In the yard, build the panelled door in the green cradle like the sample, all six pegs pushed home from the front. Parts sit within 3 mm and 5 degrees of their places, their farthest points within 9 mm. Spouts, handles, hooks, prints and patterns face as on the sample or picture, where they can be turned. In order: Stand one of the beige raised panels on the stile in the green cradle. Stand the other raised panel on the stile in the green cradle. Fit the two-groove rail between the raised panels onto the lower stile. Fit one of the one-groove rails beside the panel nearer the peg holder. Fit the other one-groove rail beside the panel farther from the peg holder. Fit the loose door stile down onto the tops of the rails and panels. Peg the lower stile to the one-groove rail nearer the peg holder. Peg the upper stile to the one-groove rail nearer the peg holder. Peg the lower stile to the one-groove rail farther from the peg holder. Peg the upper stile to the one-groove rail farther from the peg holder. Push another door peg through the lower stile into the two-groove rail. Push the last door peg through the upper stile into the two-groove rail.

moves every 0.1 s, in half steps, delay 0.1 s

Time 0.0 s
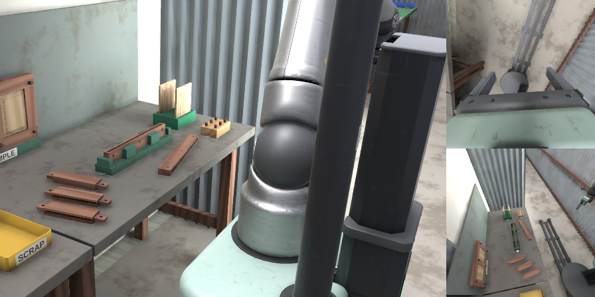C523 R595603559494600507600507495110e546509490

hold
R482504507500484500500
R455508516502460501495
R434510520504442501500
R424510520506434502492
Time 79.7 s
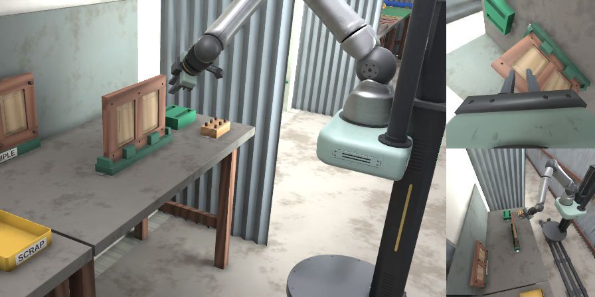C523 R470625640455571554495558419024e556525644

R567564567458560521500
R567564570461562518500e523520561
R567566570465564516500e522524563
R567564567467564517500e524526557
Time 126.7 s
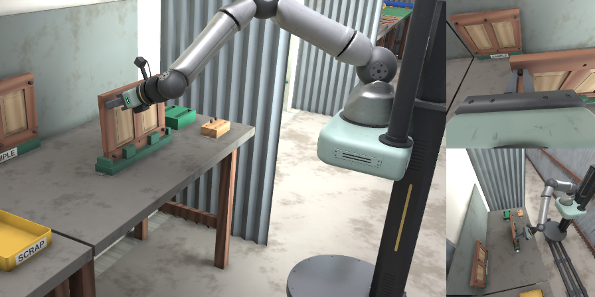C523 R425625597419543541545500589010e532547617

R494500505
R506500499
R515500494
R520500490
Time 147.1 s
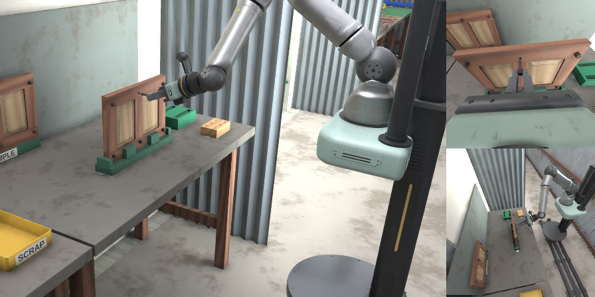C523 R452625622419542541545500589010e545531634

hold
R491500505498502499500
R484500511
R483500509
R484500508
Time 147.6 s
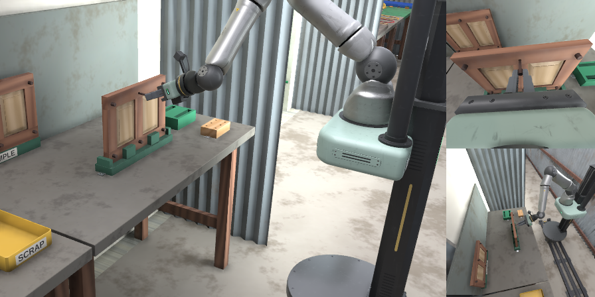C523 R449625623419543541546500589010e545532634

R481500508
R480500510
R483500509
hold
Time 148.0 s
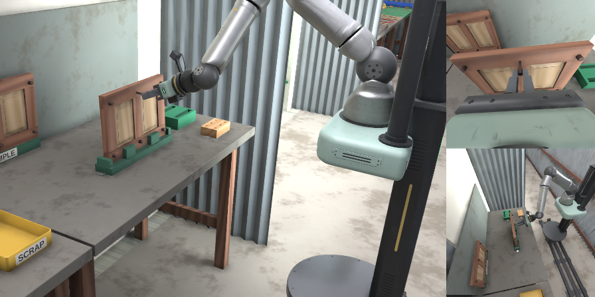C523 R446625625420543541546500589010e544533634

hold
R485500509
R477500513
R471500515
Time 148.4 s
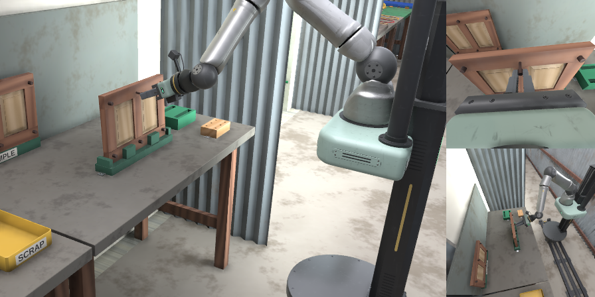C523 R445625625420543541545500589010e544533635

R469500517
R471500515502500501500
R465500519
R465500519
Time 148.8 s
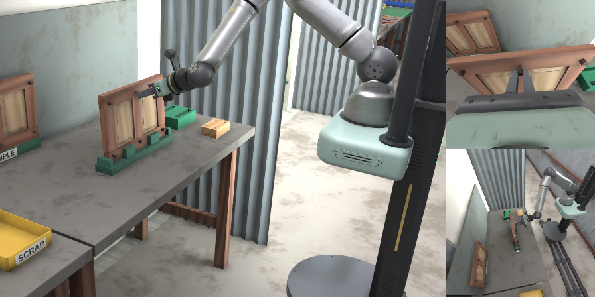C523 R443625626420544541546500589010e543534634

R476502512
hold
hold
R495500504
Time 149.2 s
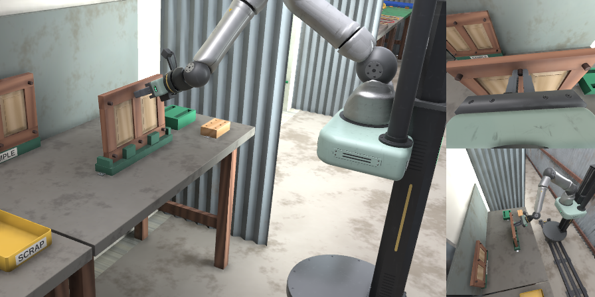C523 R441625627420543541546500589010e543535634

R504500498e502500507
R512500494
R517500491
R513500493
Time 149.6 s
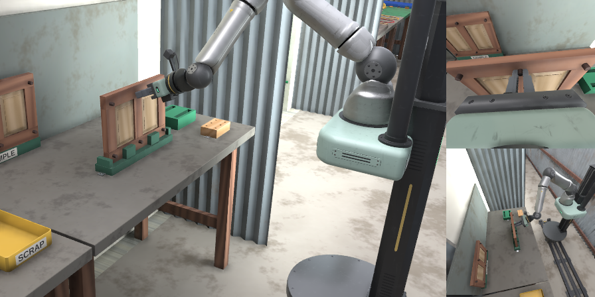C523 R443625626419542541546500589010e543534635

R505500496498500499510
R504500498498500499509
hold
hold
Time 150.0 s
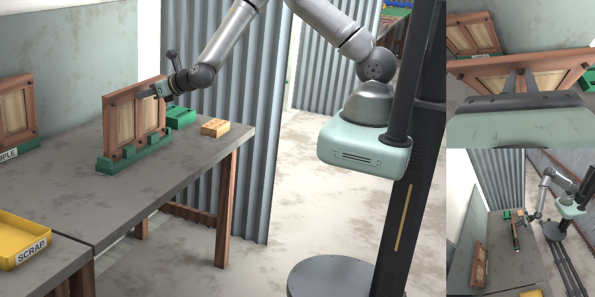C523 R444625626419542541545500589019e544534635

R500500500
R512496494
R529494485500500500516
R547490465
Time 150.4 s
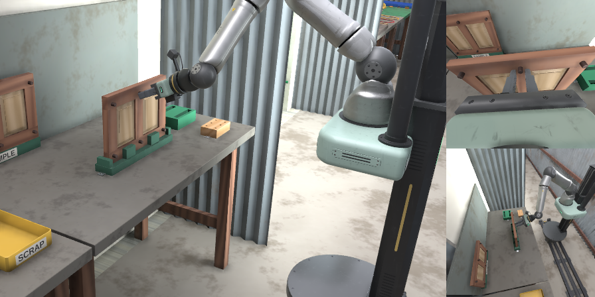C523 R447624624419543541545500589033e545532634

R557488446500500500528
R559488424e507480468
R557492410500500500529e499488462
R550496412e496492456
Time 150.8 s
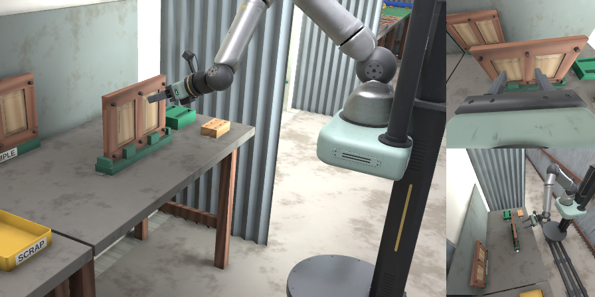C523 R460622608419542541545500589089e546527627

R542494423e495494458
R530496445e495496471
R520498467
R509502485
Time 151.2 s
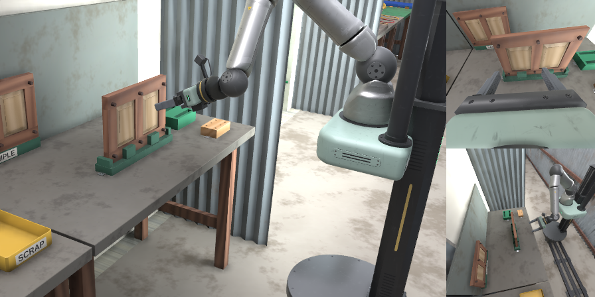C523 R468621595419542541545500589090e546526620

hold
hold
hold
hold
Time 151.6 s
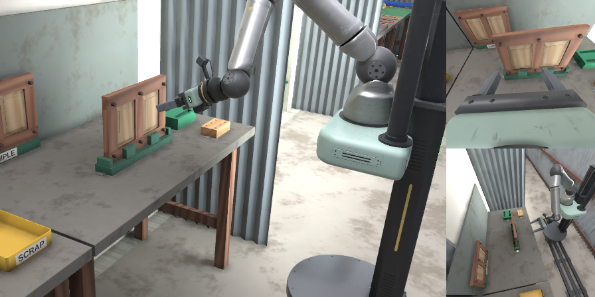C523 R468621595419542541545500589090e545526620

hold
hold
hold
hold
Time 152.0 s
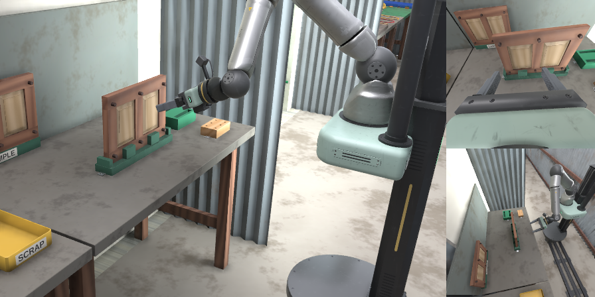C523 R467621595419542541545500589090e545526620

hold
hold
hold
hold
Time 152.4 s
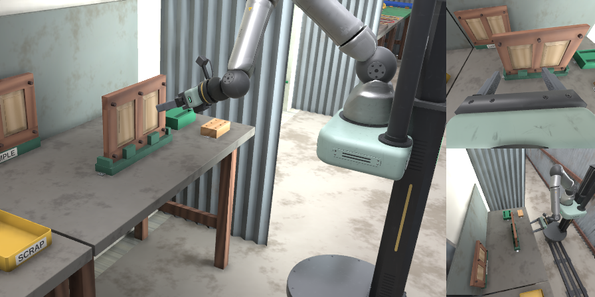C523 R467621595419542541545500589090e545526620

done
